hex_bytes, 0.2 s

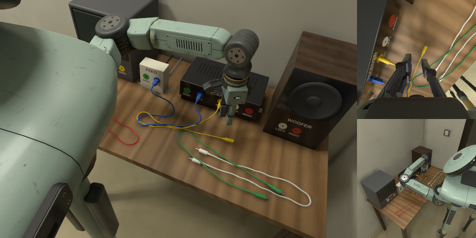R 191 570 523, 8 100 1, 6 0 -100, 24. Base. Camera 1447, 5 75 66, 100 -6 0

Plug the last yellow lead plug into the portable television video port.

8168AB87D7B9839A6FCBD800800800
